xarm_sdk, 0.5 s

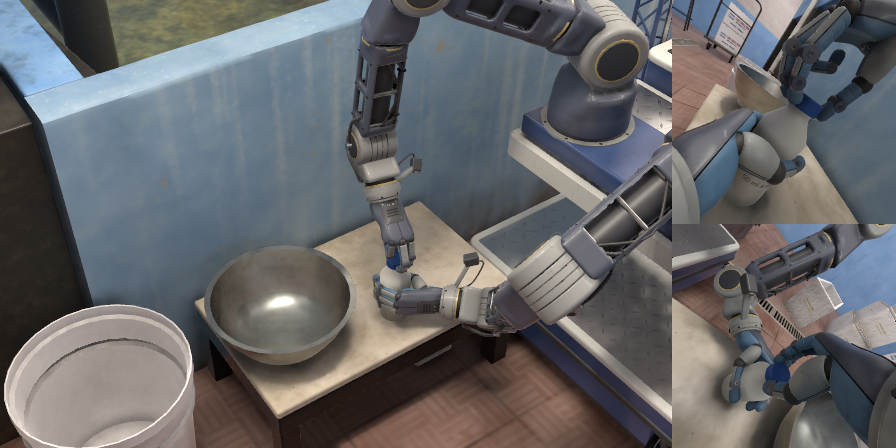R 562 -194 338, 0 0 -100, 22 98 0, 25, tips 12 20 104, 19 56 105, 6 59 105, -8 37 47. L 569 -222 273, 8 -100 -5, -100 -8 -2, 22, tips 14 -20 102, 18 -58 103, 3 -50 105, -10 -57 102. Camera 1274 731 1433, -40 -64 -66, -84 55 -2
right.set_servo_cartesian([561.9, -193.6, 338.5, -179.9, 0.2, 167.3])
right.set_gripper_position(266)
right.move_thumb(12.1, 19.7, 104.3)
right.move_index(19.2, 55.7, 104.6)
right.move_middle(5.6, 59.3, 104.6)
right.move_ring(-8.4, 36.5, 46.9)
left.set_servo_cartesian([568.8, -222.4, 273.2, -161.2, -86.9, -103.9])
left.set_gripper_position(229)
left.move_thumb(13.7, -19.6, 102.0)
left.move_index(17.5, -57.7, 103.3)
left.move_middle(2.8, -50.1, 104.6)
left.move_ring(-10.2, -56.5, 102.1)

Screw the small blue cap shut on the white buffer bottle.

right.set_servo_cartesian([564.0, -190.6, 336.5, -180.0, 0.0, 125.6])
right.set_gripper_position(108)
right.move_thumb(16.2, 55.9, 88.3)
right.move_index(17.7, 40.8, 99.4)
right.move_middle(4.7, 41.3, 97.5)
right.move_ring(-8.4, 36.6, 46.9)
left.set_servo_cartesian([567.9, -222.8, 272.4, -164.0, -86.9, -101.1])
left.set_gripper_position(71)
left.move_thumb(15.3, -52.5, 90.1)
left.move_index(16.8, -40.0, 99.1)
left.move_middle(3.9, -39.0, 100.2)
left.move_ring(-9.8, -52.6, 100.9)
